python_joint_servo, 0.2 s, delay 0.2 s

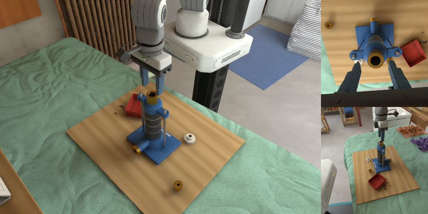R joints -33 27 101 0 52 25, 501 291 1081, -1 0 -100, 14 -99 -1, 50. Torso joints 591. Camera 814 734 1538, -43 -56 -71, -79 61 0
arm.servo_j([-0.581, 0.465, 1.764, 0.009, 0.914, 0.434])
arm.gripper.move(0.050)
torso.move(0.591)

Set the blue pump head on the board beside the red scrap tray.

arm.servo_j([-0.576, 0.524, 1.810, 0.006, 0.812, 0.428])
